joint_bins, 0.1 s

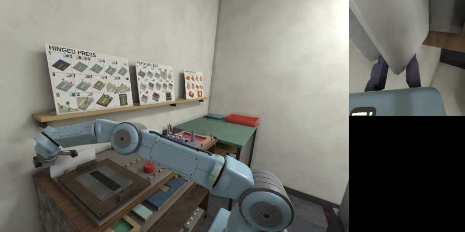R joints -15 71 16 36 -47 54 -71, 840 231 855, 53 0 -85, -85 1 -53, 28. Torso joints 458. Base. Camera 61 429 1254, 54 -81 -21, -82 -57 6

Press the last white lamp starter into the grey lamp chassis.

129 128 128 129 128 127 128 98 128 128 128 128
